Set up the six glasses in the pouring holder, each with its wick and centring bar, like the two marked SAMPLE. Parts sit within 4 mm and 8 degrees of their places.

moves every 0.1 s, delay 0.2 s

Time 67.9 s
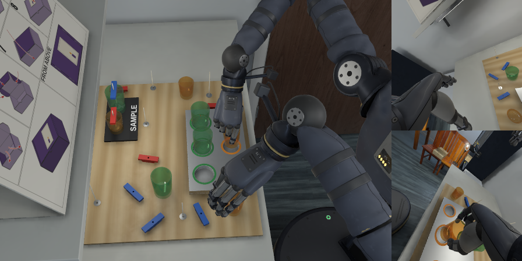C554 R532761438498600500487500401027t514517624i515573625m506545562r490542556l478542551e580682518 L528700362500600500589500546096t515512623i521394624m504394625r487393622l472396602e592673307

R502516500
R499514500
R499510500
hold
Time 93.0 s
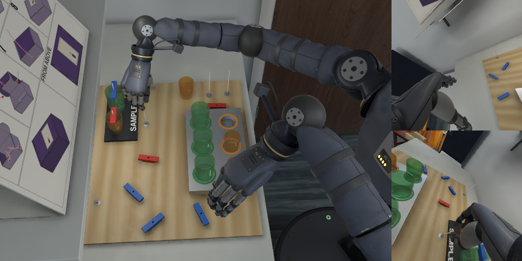C554 R466758463501600499470500405006t515532624i515562626m506544574r490540566l479539559e546724494 L528700361500600500589500546096t515512623i521394624m504394625r487393622l472396602e592673307

hold
R500507499
R499513499500500501500
R500515499
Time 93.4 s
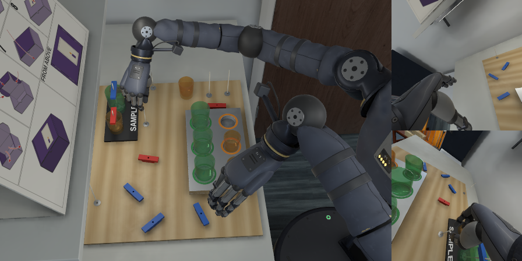C554 R466758463500600500470500405006t515532624i515562626m506544574r490540566l479539559e546724495 L528699362500600500589500546096t515512623i521394624m504394625r487393622l472396602e592673307

R500512499
R500507499
hold
hold
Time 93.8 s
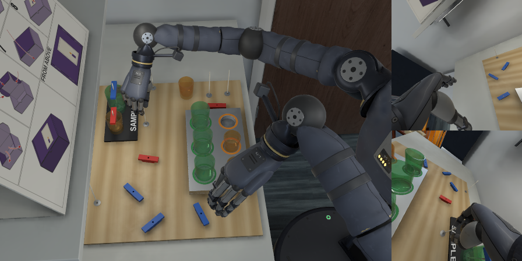C554 R465764463500600500470500405006t515532624i515562626m506544574r490540566l479539559e547726495 L528699362500600500589500546096t515512623i521394624m504394625r487393622l472396602e592673307

hold
Rt500504501i500494500
hold
Ri501494500
Rt500506500i501493500
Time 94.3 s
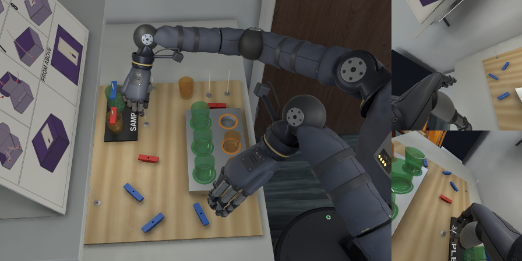C554 R465764463499600500470500405004t515533624i516560626m506544574r490540566l479539559e547726495 L528699362500600500589500546096t515512623i521394624m504394625r487393622l472396602e592673307

Rt500506499i501494499
Rt500506499
Rt500502499i500498499
Rt501502499m500500499
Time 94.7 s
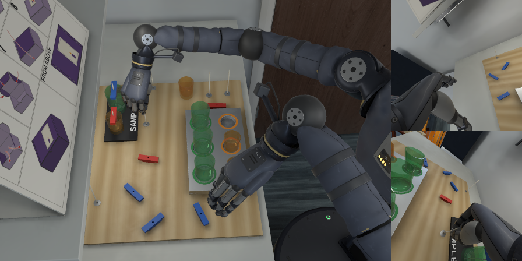C554 R465764463499600500470500405000t515538625i516553626m506544574r490540566l479539559e547726495 L528699362500600500589500546096t515512623i521394624m504394625r487393622l472396602e592673307

Rr500500499l500500499
hold
hold
R501494500
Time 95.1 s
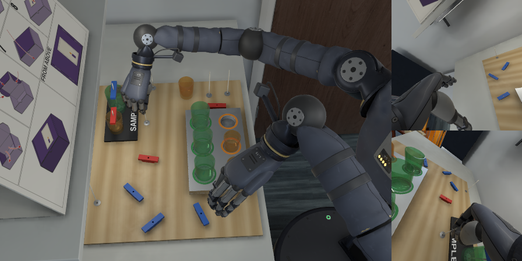C554 R465764463499600500470500405000t515538624i516553626m506544573r490540565l479539559e547726495 L528699362500600500589500546096t515512623i521394624m504394625r487393622l472396602e592673307

R501487500
R502476499
R505467498e499487504
R514461495500499500500e505485511
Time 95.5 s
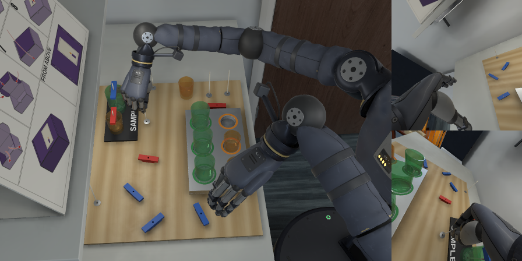C554 R466761463500600500470500405000t515538624i516553626m506544573r490540565l479539558e546725495 L528699362500600500589500546096t515512623i521394624m504394625r487393622l472396602e592673307

R524461491500498500500e511485517
R534468488500497500500
R541475486500497499500
R544481484500497499500
